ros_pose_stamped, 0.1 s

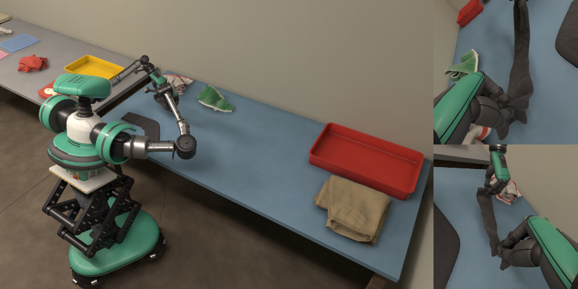R 522 -130 147, 0 9 -100, 88 47 5, 0, tips 16 43 125, 22 49 125, 6 52 126, -13 47 122, -28 49 109. L 674 77 68, -6 -1 -100, -5 100 -1, 0, tips 15 -36 124, 21 -50 126, 3 -50 125, -12 -47 122, -28 -49 110. Base. Camera -596 -1230 1296, 60 42 -68, 55 -83 -3
right_pose: {position: {x: 0.5225, y: -0.1297, z: 0.1471}, orientation: {x: -0.513, y: -0.857, z: -0.039, w: 0.021}}
right_gripper: {position: 0.0000}
right_thumb: {thumb_x: 0.0161, thumb_y: 0.0433, thumb_z: 0.1248}
right_index: {index_x: 0.0218, index_y: 0.0492, index_z: 0.1253}
right_middle: {middle_x: 0.0056, middle_y: 0.0516, middle_z: 0.1257}
right_ring: {ring_x: -0.0126, ring_y: 0.0473, ring_z: 0.1218}
right_little: {little_x: -0.0280, little_y: 0.0486, little_z: 0.1092}
left_pose: {position: {x: 0.6744, y: 0.0772, z: 0.0675}, orientation: {x: 0.023, y: -0.999, z: 0.005, w: 0.031}}
left_gripper: {position: 0.0000}
left_thumb: {thumb_x: 0.0149, thumb_y: -0.0365, thumb_z: 0.1245}
left_index: {index_x: 0.0211, index_y: -0.0505, index_z: 0.1257}
left_middle: {middle_x: 0.0025, middle_y: -0.0500, middle_z: 0.1246}
left_ring: {ring_x: -0.0122, ring_y: -0.0469, ring_z: 0.1220}
left_little: {little_x: -0.0276, little_y: -0.0490, little_z: 0.1095}
base: {forward: 0.0000, left: 0.0000, turn_left: 0.000}

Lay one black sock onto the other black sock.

right_pose: {position: {x: 0.5227, y: -0.1297, z: 0.1465}, orientation: {x: -0.513, y: -0.857, z: -0.039, w: 0.021}}
right_thumb: {thumb_x: 0.0216, thumb_y: 0.0860, thumb_z: 0.0979}
right_index: {index_x: 0.0175, index_y: 0.0243, index_z: 0.1117}
right_middle: {middle_x: 0.0048, middle_y: 0.0373, middle_z: 0.1178}
right_ring: {ring_x: -0.0126, ring_y: 0.0475, ring_z: 0.1217}
right_little: {little_x: -0.0279, little_y: 0.0493, little_z: 0.1091}
left_pose: {position: {x: 0.6748, y: 0.0831, z: 0.0949}, orientation: {x: 0.022, y: -0.999, z: 0.005, w: 0.033}}
left_thumb: {thumb_x: 0.0211, thumb_y: -0.0801, thumb_z: 0.0989}
left_index: {index_x: 0.0181, index_y: -0.0236, index_z: 0.1114}
left_middle: {middle_x: 0.0049, middle_y: -0.0392, middle_z: 0.1182}
left_ring: {ring_x: -0.0122, ring_y: -0.0475, ring_z: 0.1219}
left_little: {little_x: -0.0275, little_y: -0.0490, little_z: 0.1095}
